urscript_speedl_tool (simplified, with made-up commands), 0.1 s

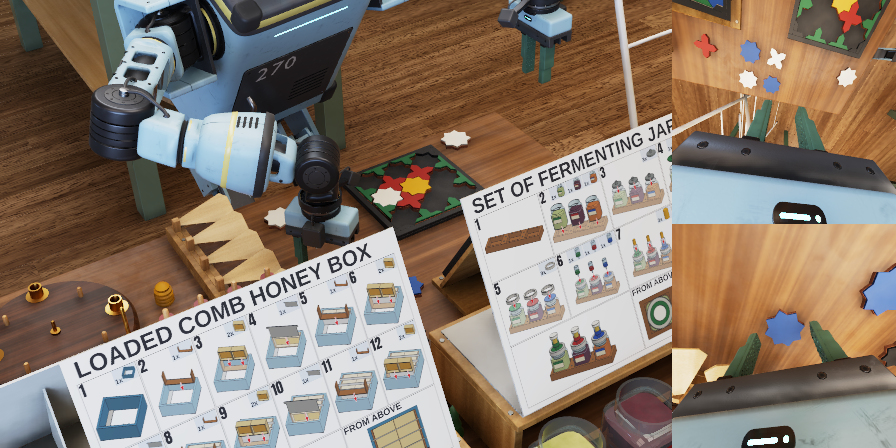R -83 1100 1292, -1 100 0, 93 1 -37, 69. L 294 892 1546, 1 100 0, -50 0 87, 34. Base. Camera 1132, -4 62 79, 100 6 0

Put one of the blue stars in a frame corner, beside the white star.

right: speedl(in_tool([-0.003, 0.004, 0.037, 0.00, 0.00, 0.00]), a=5)
right: rq_move(94)
left: speedl(in_tool([0.000, 0.000, 0.000, 0.00, 0.00, 0.00]), a=5)
left: rq_move(176)
set_base([0.000, 0.000, 0.00])
